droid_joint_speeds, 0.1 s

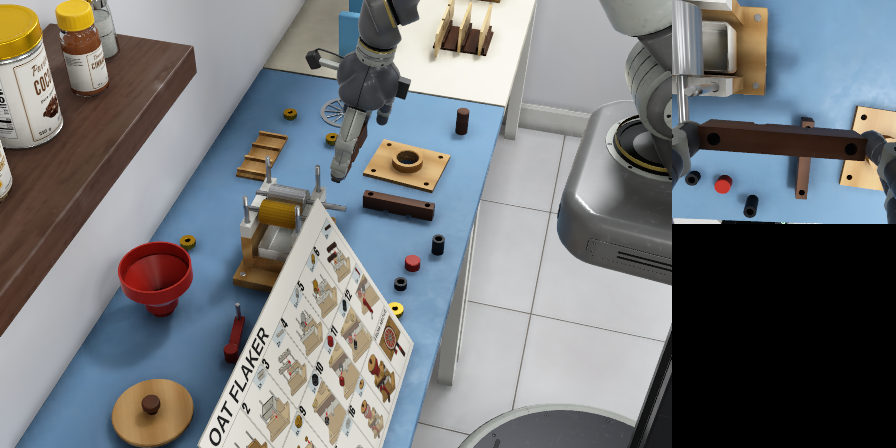R joints -20 29 -32 127 41 28 27, 532 -55 166, 20 2 -98, 10 -100 0, 122, tips 0 -74 176, 30 95 176, 0 71 178, -30 95 176. Torso joints 907. Base. Camera 89 1090 1098, 28 -68 -67, -93 -38 -1

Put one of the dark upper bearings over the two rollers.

[-0.63, -0.26, -0.23, 0.08, -0.29, 0.04, 0.58, 0.30, 0.000, 0.000, 0.000, 0.000, 0.000, 0.000, 0.000, 0.000, 0.000, 0.000, 0.000, 0.000, 0.000, 0.000, 0.000, 0.00]
